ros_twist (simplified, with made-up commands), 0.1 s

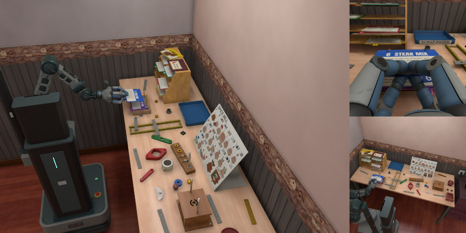R 178 -469 112, -7 -99 -15, -70 15 -69, 6, tips 0 -12 156, 12 0 156, 0 13 156, -13 0 157. Base. Camera -1474 -342 1184, 76 -22 -61, -27 -96 1

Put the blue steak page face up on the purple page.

twist: {linear: {x: 0.014, y: -0.081, z: -0.022}, angular: {x: -0.07, y: 0.02, z: -0.12}}
gripper: {position: 0.000}
thumb: {thumb_x: 0.000, thumb_y: 0.000, thumb_z: 0.000}
index: {index_x: 0.000, index_y: 0.000, index_z: 0.000}
middle: {middle_x: 0.000, middle_y: 0.000, middle_z: 0.000}
ring: {ring_x: 0.000, ring_y: 0.000, ring_z: 0.000}
cmd_vel: {linear: {x: 0.000, y: 0.000}, angular: {z: 0.00}}
